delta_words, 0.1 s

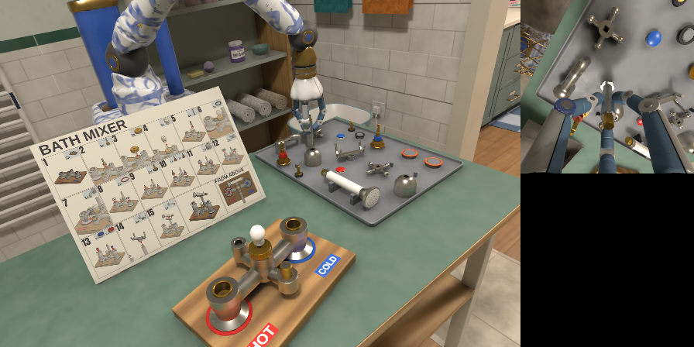R 89 410 898, 1 100 0, 71 0 -71, 15, tips 0 -15 147, 14 8 147, -14 8 147. Base. Camera 498, -7 52 85, 99 13 0

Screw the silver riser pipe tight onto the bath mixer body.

R up 4 close 15t500514493i483491490m516491490 B500500500
